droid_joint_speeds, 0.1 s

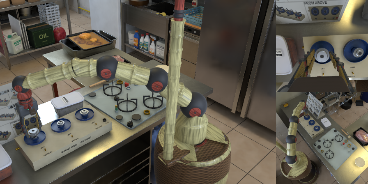R joints -55 53 12 44 0 71 47, 497 669 1003, 0 1 -100, 14 -99 0, 56. Torso joints 254. Camera -733 832 1960, 70 -46 -54, -55 -84 1

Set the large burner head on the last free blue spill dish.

[-0.01, -0.03, 0.03, 0.04, 0.00, -0.05, 0.01, 0.65, 0.000]
